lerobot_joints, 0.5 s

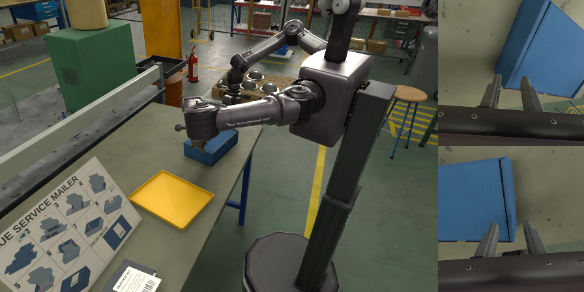R joints 106 22 -126 88 -53 19 -26, 530 -92 998, 0 14 -99, 7 -99 -14, 37. L joints 89 60 -108 106 -51 6 -20, 478 184 980, 11 -39 -91, 38 -83 40, 29. Torso joints 839. Base. Camera -204 1014 1742, 48 -66 -58, -80 -60 3
{"right_j1.pos": 106.2, "right_j2.pos": 22.3, "right_j3.pos": -125.9, "right_j4.pos": 88.2, "right_j5.pos": -53.2, "right_j6.pos": 18.8, "right_j7.pos": -26.3, "right_grip.pos": 34, "left_j1.pos": 89.1, "left_j2.pos": 59.7, "left_j3.pos": -107.8, "left_j4.pos": 106.3, "left_j5.pos": -51.1, "left_j6.pos": 5.6, "left_j7.pos": -20.3, "left_grip.pos": 26, "t1.pos": 839.3, "forward.pos": 0.0, "left.pos": 0.0, "turn_left.pos": 0.0}

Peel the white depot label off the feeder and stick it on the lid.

{"right_j1.pos": 100.5, "right_j2.pos": 19.1, "right_j3.pos": -125.6, "right_j4.pos": 67.1, "right_j5.pos": -55.4, "right_j6.pos": 31.2, "right_j7.pos": -40.2, "right_grip.pos": 27, "left_j1.pos": 85.4, "left_j2.pos": 97.8, "left_j3.pos": -109.0, "left_j4.pos": 122.8, "left_j5.pos": -44.3, "left_j6.pos": 3.8, "left_j7.pos": -24.6, "left_grip.pos": 26, "t1.pos": 839.6, "forward.pos": 0.0, "left.pos": -0.2, "turn_left.pos": 0.0}
